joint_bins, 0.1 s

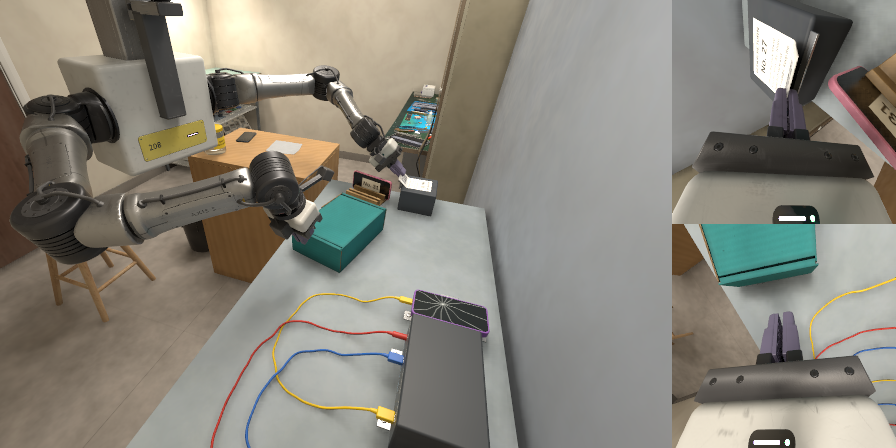R joints 80 29 -72 80 95 -81 -39, 619 -94 940, 2 45 -89, 100 -5 0, 3. L joints 97 60 -111 99 39 -51 -12, 646 407 900, 75 18 -64, -62 -15 -77, 0. Torso joints 228. Base. Camera 938 -526 1336, -40 72 -57, 85 52 5

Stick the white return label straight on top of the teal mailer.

128 128 128 127 128 128 128 18 128 128 128 128 128 128 128 0 128 128 128 128
